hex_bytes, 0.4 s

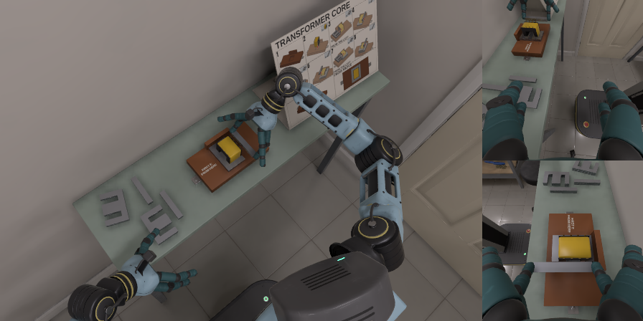R 72 976 526, -49 77 -41, -64 -1 76, 112, tips 19 -92 115, 19 90 117, -19 54 133, -19 -53 134. L -103 936 190, 54 64 54, 70 0 -71, 112, tips 19 66 131, 19 -66 131, -19 -66 131, -19 66 131. Base. Camera 1075, 6 90 43, 100 -7 0

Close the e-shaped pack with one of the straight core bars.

73180D8F6800800800015800800800800800800800800800800800800800800800800800800000800800800800800800800800800800800800800800800
